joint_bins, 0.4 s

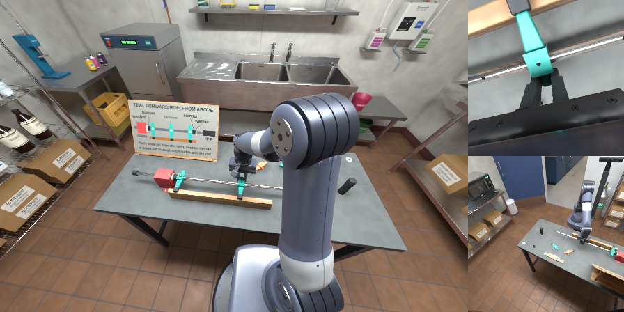R joints -26 34 96 1 53 25, 426 185 916, -4 -1 -100, -1 100 -1, 18. Torso joints 502. Base. Head 8 48. Camera 19 165 1525, 66 9 -74, 14 -99 0

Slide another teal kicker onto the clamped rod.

103 140 106 129 137 153 3 128 128 128 128 128 128
